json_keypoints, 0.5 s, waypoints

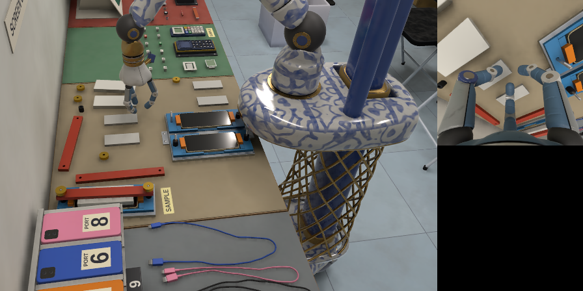R 516 -69 58, -4 1 -100, -41 91 3, 33, tips 0 -24 146, 21 12 147, -22 13 147. Base. Camera 545 1066 892, -19 -73 -66, -98 19 7
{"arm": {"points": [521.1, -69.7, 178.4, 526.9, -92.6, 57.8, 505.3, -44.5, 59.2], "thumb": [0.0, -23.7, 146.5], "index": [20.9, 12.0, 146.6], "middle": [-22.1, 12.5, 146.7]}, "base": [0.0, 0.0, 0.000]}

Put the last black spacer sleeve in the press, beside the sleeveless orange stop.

{"arm": {"points": [635.9, -110.2, 175.0, 640.2, -121.5, 55.0, 632.3, -99.2, 54.9], "thumb": [0.0, -14.8, 143.0], "index": [10.5, 6.5, 142.6], "middle": [-11.1, 6.5, 142.6]}, "base": [0.2, 0.2, 0.000]}
